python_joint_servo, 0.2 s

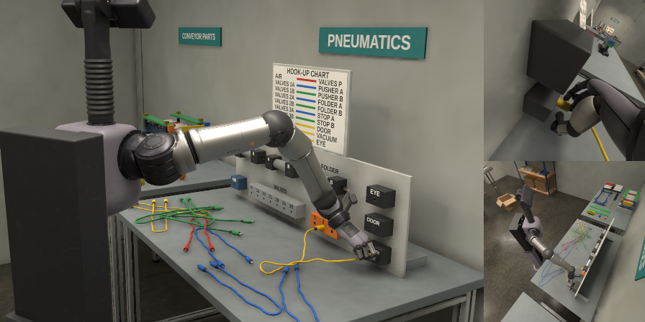R joints 116 46 3 76 85 52 -15, 466 -544 888, 34 -23 -91, -57 -82 0, 14, tips 12 21 90, 14 58 92, 6 37 55, -8 36 48. Torso joints 825. Base. Camera -934 -946 1488, 85 48 -23, 49 -87 1
arm.servo_j([2.028, 0.794, 0.054, 1.333, 1.480, 0.910, -0.263])
arm.gripper.move(0.014)
arm.move_thumb(0.012, 0.021, 0.090)
arm.move_index(0.014, 0.058, 0.092)
arm.move_middle(0.006, 0.037, 0.055)
arm.move_ring(-0.008, 0.036, 0.048)
torso.move(0.825)
base.move(0.000, 0.000, 0.000)

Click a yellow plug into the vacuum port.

arm.servo_j([2.122, 0.809, -0.003, 1.443, 1.434, 0.925, -0.210])
arm.gripper.move(0.016)
arm.move_thumb(0.014, 0.020, 0.090)
arm.move_index(0.014, 0.060, 0.092)
arm.move_middle(0.006, 0.036, 0.061)
arm.move_ring(-0.008, 0.035, 0.053)
